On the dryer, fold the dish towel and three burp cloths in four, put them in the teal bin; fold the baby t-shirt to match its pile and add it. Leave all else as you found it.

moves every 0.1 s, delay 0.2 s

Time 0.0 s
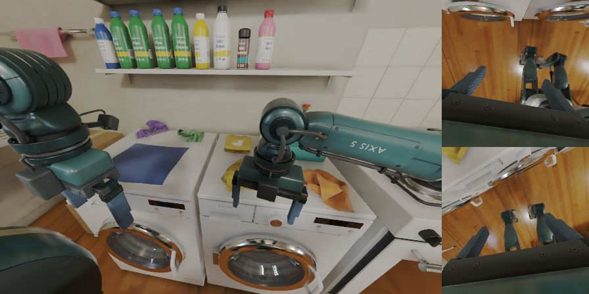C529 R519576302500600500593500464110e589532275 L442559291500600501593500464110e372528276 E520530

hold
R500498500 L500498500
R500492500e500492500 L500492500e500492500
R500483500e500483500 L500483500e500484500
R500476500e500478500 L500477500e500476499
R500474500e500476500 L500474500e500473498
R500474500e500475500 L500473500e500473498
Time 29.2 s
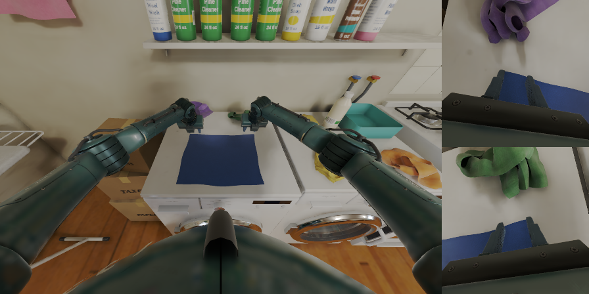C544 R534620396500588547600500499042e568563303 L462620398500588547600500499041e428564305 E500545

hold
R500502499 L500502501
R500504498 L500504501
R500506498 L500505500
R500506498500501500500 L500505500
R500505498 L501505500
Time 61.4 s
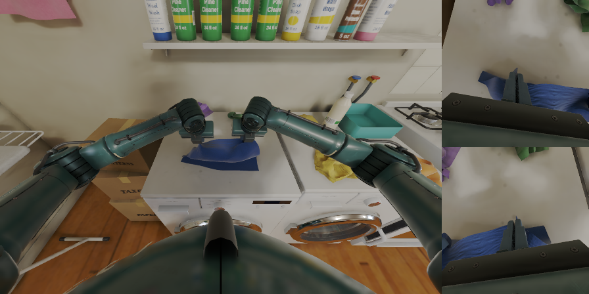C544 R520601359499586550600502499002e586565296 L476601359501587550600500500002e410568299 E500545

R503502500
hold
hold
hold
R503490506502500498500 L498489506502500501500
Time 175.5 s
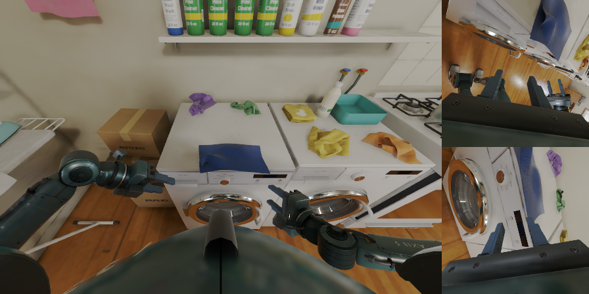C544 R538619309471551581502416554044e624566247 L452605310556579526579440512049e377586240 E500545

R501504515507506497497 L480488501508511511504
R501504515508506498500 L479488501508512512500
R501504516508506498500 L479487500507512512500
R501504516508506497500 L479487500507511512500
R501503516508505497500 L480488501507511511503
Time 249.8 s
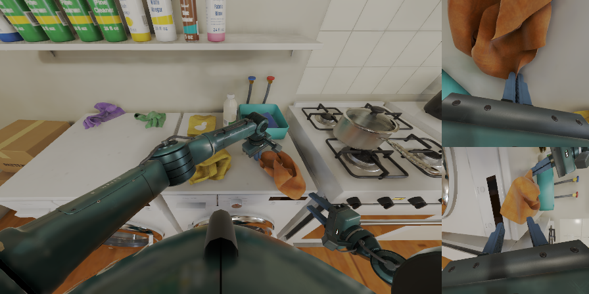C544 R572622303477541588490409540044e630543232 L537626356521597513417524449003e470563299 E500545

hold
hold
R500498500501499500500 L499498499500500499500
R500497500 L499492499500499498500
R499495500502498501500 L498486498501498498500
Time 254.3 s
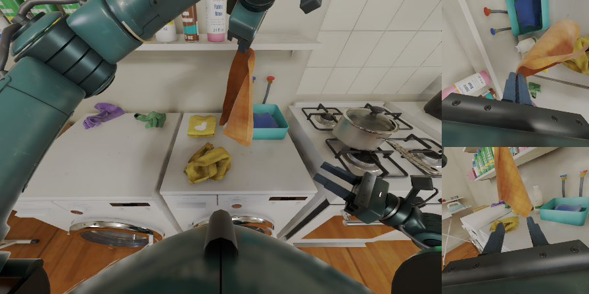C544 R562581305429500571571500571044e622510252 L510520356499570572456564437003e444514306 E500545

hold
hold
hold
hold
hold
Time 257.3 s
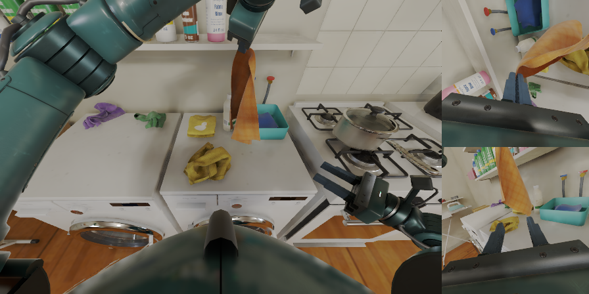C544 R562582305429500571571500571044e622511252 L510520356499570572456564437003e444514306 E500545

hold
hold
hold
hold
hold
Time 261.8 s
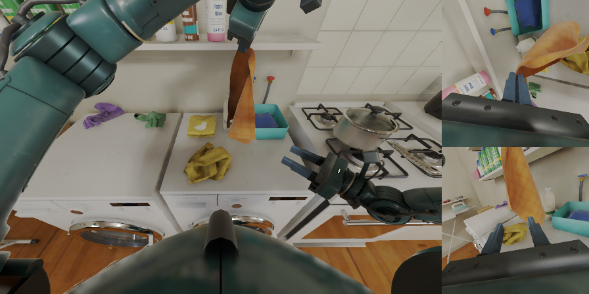C544 R542576318426500567567500574047e625519253 L510520356499570572456564437003e444514306 E500545

R475494513500498500500 L500500500
R481496510500498500500
R489498506
hold
hold
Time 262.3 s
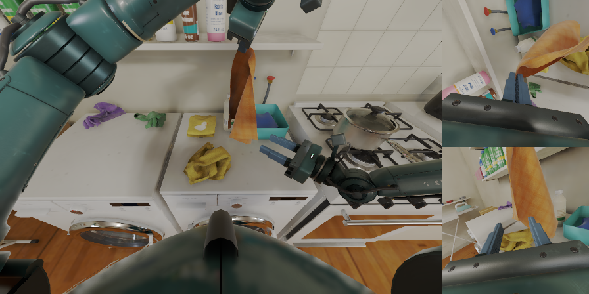C544 R529573325424500565565500576050e619520266 L510520356499570572456564437003e444514306 E500545

hold
hold
hold
hold
hold
hold
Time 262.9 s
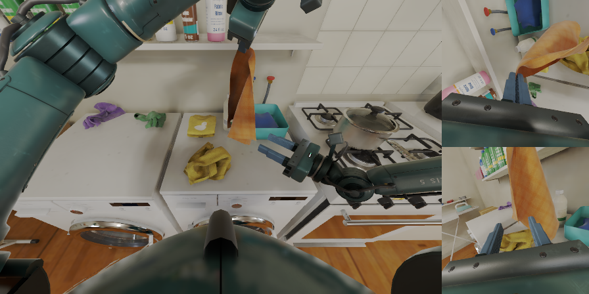C544 R528573326423500564564500577050e619520268 L510520356499570572456564437003e444514306 E500545

hold
hold
hold
hold
hold
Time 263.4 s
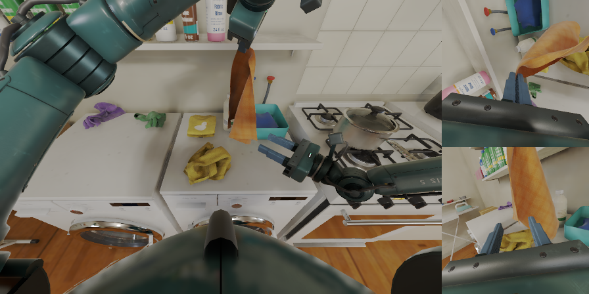C544 R528573326423500564564500577050e619520268 L510520356499570572456564437003e444514306 E500545

R493500506500500500495
R486501513499500500490
R481501516
R482501515500501500491
R487500511500501500500
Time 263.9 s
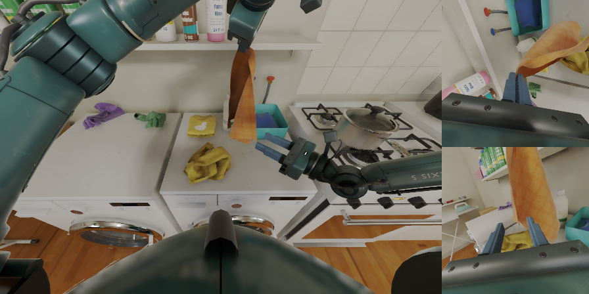C544 R526573328423500564564500577040e616520272 L510520356499570572456564437003e444514307 E500545

R492500507500500500491
R495500505
R495500504500500500491
R496500503
R497500502
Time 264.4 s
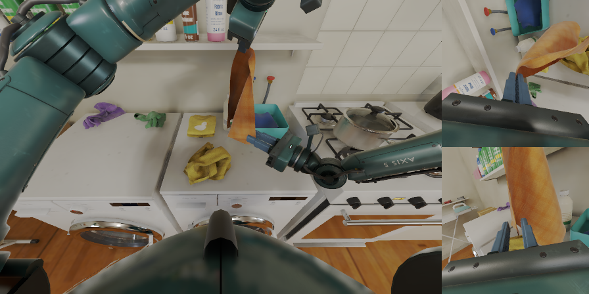C544 R520573334424500565565500576022e611520280 L510520356499570572456564437003e444514306 E500545

hold
hold
R500500500500500500486
hold
hold
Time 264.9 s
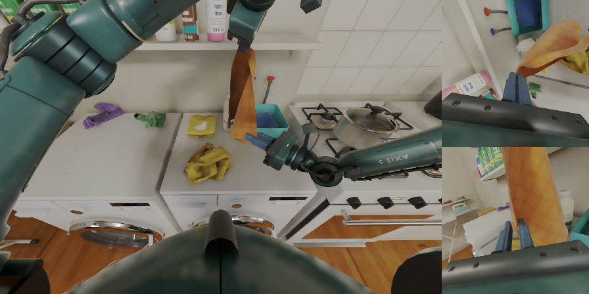C544 R518573335424500565565500576014e609520281 L510520356499570572456564437003e444514306 E500545

hold
hold
hold
hold
hold
R500499500500500497500 L497502498499499499500
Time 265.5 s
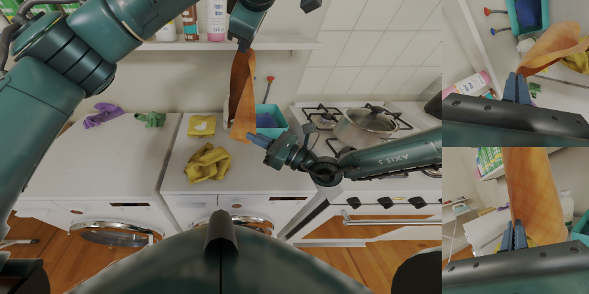C544 R518573335424500565565500576002e609520281 L510520356499570572456564437003e444514306 E500545

R500497500499499494500 L494504497e492498500
R500495499499498492500 L492505496498499498500e487496499
R500494499499498490500 L490506494497498497500e487497499
R501494499499498488500 L489508493497497497500e485497499
R501493499499498487500e500479488 L487508493497497497500e483495498
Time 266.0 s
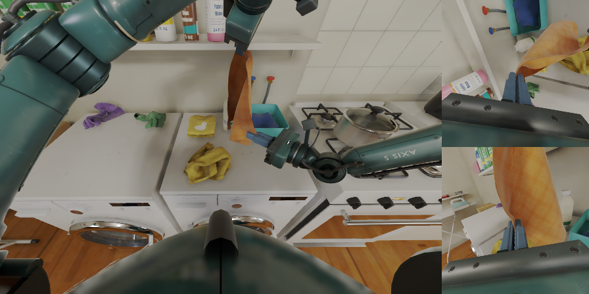C544 R518572335423506564564496577002e610516279 L508521355500571571458564436003e441514306 E500545

R501492499499497486500e502482486 L486508492496497497500e481493496
R501491499499497485500e501483485 L485510492495497496500e480495496
R501491499499497484500e498479486 L485511491495497496500e480500498
R501491499498497484500e493474487 L484511491495497496500e481505499
R501490498498497483500 L483511491495497495500e480503498
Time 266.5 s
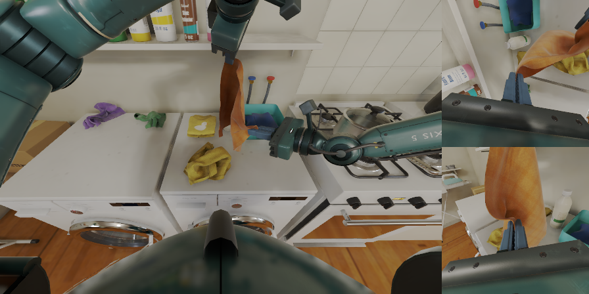C544 R519568335424526560558483580002e610505272 L501526351501575566465562430003e432511305 E500545

R502490499499497482500 L482511490495496495500e477500495
R503489499499497481500 L482511489495496495500e478503496
R504489499498497482500 L482512489495496496500e479507497
R504489499498497482500 L482512490495496496500
R503489499498496482500 L483513490495497495500
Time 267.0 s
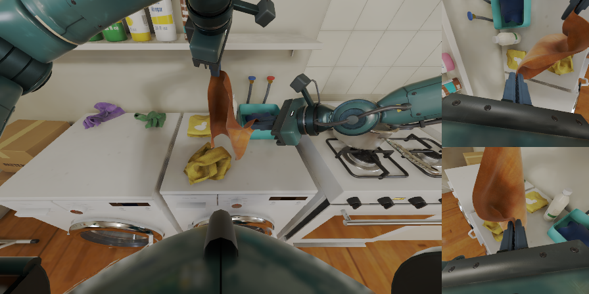C544 R520563334433550555546470584002e601488265 L492531346504581559475558423003e420513304 E500545

R502489499498496481500e489488492 L483512490495497495500
R503488499499496482500e494493494 L483511490495496495500
R505489500499497482500e495495497 L483511490495496496500
R504489499499497483500e496498500 L484511490495497496500
R504489499499497484500e497500503 L485510491495497496500
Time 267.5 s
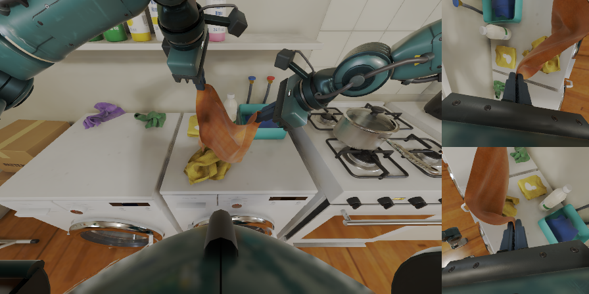C544 R522557334451572549529461587002e594479260 L483538341507585552485553416003e410518302 E500545

R504490499498497485500e499502506 L485509492496497496500
R504490499498497486500e499503508 L486509492496497496500
R503491500499497487500e499504509 L487509493496497497500
R503492500499498488500e498504510 L489508493497497497500
R503493499499498489500e498504510 L491506494497498497500
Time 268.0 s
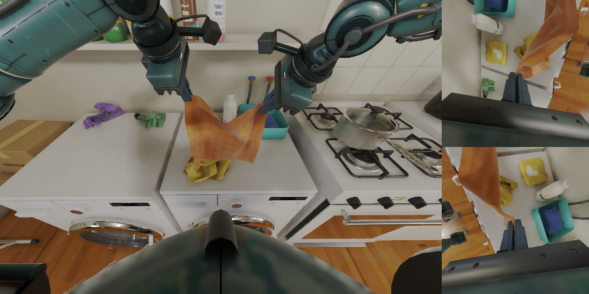C544 R523551333469584545514458589002e592479262 L475543337511588546493547412003e400523299 E500545

R502494499499498491500e499505509 L492505495497499498500
R501495500499498493500e499505508 L494505496498499498500
R501497500500499496500e500503505 L496503498499499499500
hold
hold
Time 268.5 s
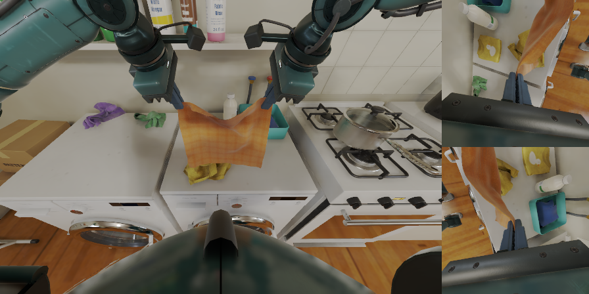C544 R525547333485590542501458591002e592481266 L470546333514590542499542409003e395527296 E500545

hold
hold
hold
hold
hold
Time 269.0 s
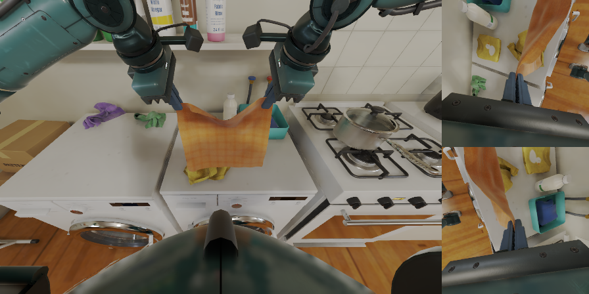C544 R525547333486590542501458591002e592482267 L470547333514590541499542409003e394527296 E500545

hold
hold
hold
hold
hold
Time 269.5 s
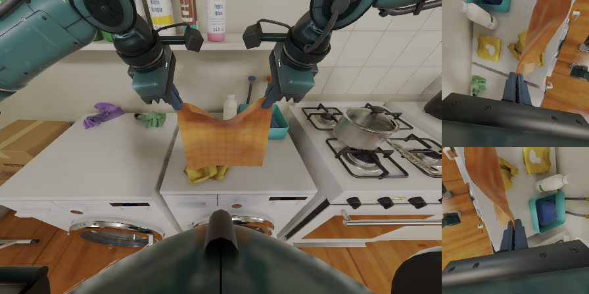C544 R525547333486590542501458591002e592482267 L470547333514590541499542409003e394527296 E500545

hold
hold
hold
hold
hold
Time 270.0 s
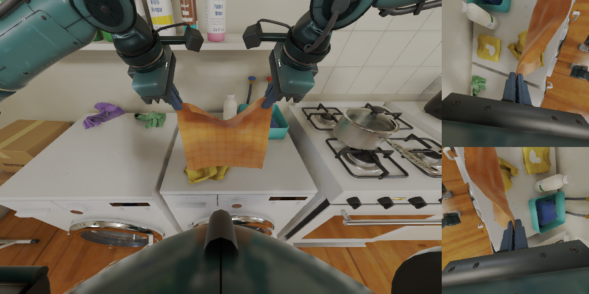C544 R525547333486590542501458591002e592482267 L470547333514590541499542409003e394527296 E500545

hold
hold
hold
hold
hold
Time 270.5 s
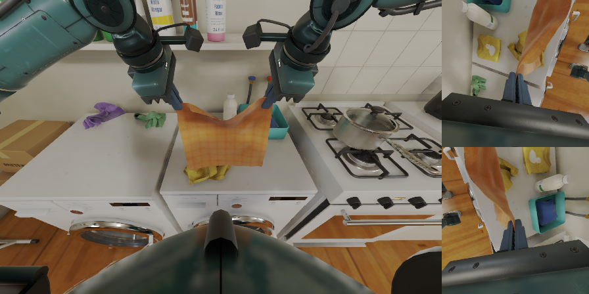C544 R525547333486590542501458591002e592482267 L470547333514590541499542409003e394527296 E500545

hold
hold
hold
hold
hold
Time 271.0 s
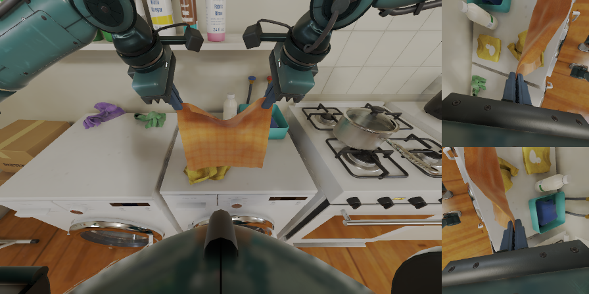C544 R525547333486590542501458591002e592482267 L470547333514590541499542409003e394527296 E500545

hold
hold
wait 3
B500502500
B499505500
B498507500
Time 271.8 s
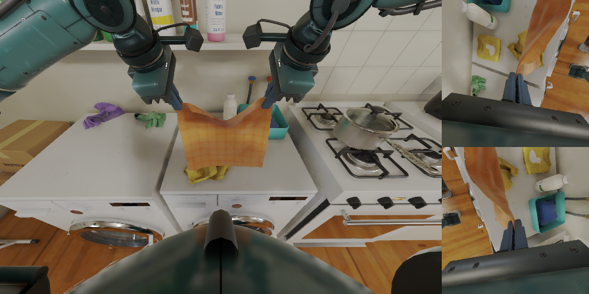C544 R525547333486590542501458591002e592482267 L470547333514590541499542409003e394527296 E500545

B497510500
B497512501
B497515501
B496517501
B495520500
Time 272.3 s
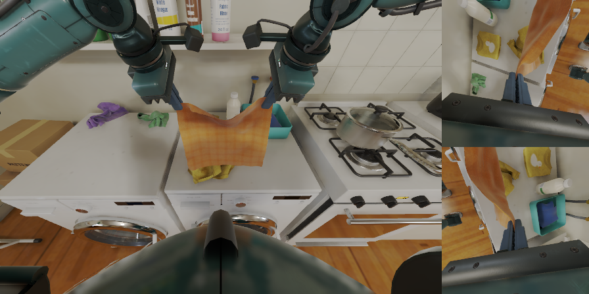C544 R525547333486590542501458591002e593482267 L470547333514590541499542409003e395527296 E500545

B495522500
B495524500
B494526501
B493528501
B493530501
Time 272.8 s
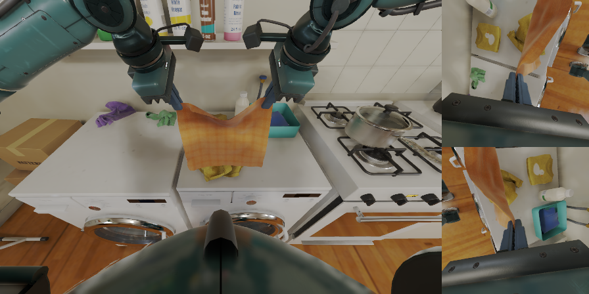C544 R525547333486590542501458591002e593482267 L470547333514590541499542409003e396527296 E500545

B493532501
B492534501
B491535501
B491536501
B491537501
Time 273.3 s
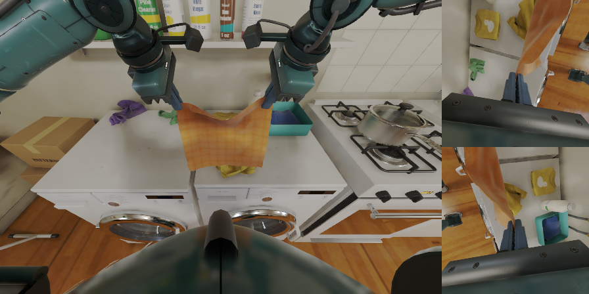C544 R525547333486590542501458591002e594482267 L470547333514590541499542409003e396527296 E500545

B491538501
B491539501
B491540501
B491541501
B490541501
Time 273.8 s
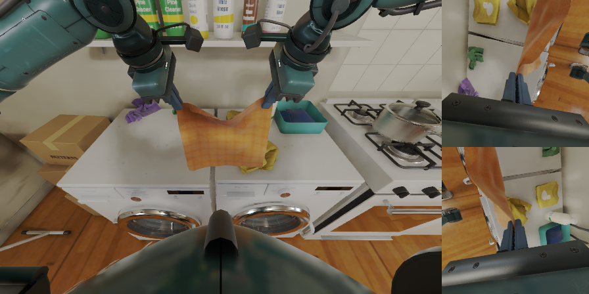C544 R525547333486590542501458591002e594482267 L470547333514590541499542409003e397527297 E500545

B490541501
B490541501
B491541501
B491541501
B491541502
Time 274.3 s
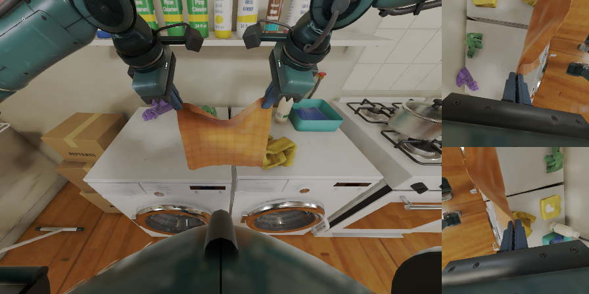C544 R525547333486590542501458591002e594482267 L470547333514590542499542409003e397527297 E500545

B490540502
B490539501
B491538501
B492537501
B492535501
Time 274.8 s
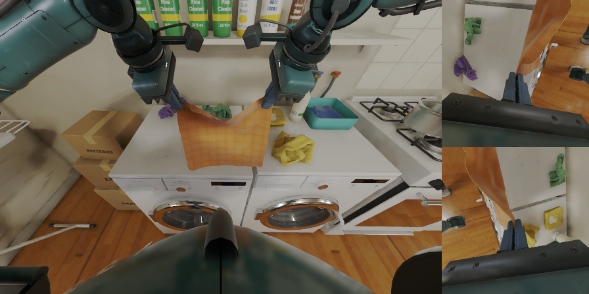C544 R525547333486590542501458591002e594482267 L470547333514590542499542409003e397527297 E500545

B492534501
B492533501
B493531501
B493529500
B493528500
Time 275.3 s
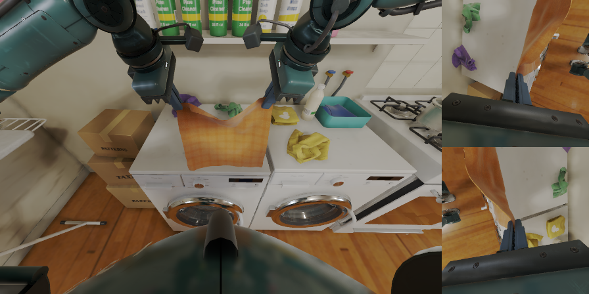C544 R525547333486590542501458591002e594482267 L470547333514590542499542409003e396527296 E500545

B494526501
B495523501
B495521501
B495519500
B496517500
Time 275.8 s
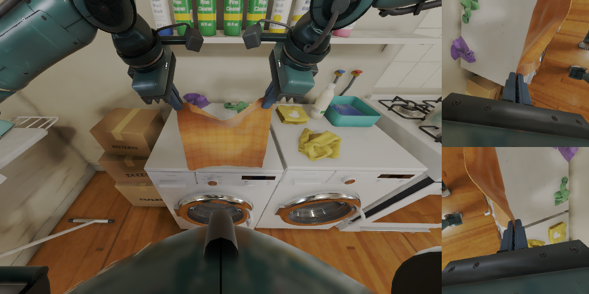C544 R525547333486590542501458591002e593482267 L470547333514590541499542409003e396527296 E500545

B497514500
B498511501
B498509501
B498506500
B499504500
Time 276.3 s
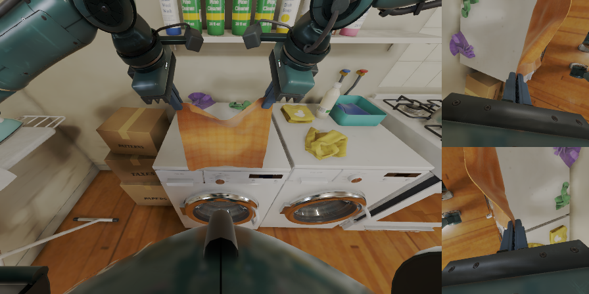C544 R525547333486590542501458591002e592482267 L470547333514590541499542409003e395527296 E500545

hold
hold
hold
hold
hold
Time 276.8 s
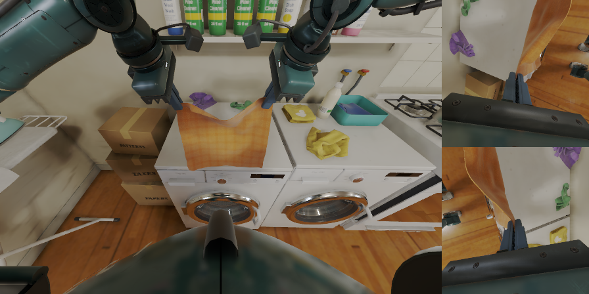C544 R525547333486590542501458591002e592482267 L470547333514590541499542409003e394527296 E500545

hold
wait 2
R505504498e507506501 L505503500500501500500
R510508497501500499500e514512502 L510506499
R514511496e515511500 L515509499500502501500
R516513495501501499500e514508496 L517510499500502501500
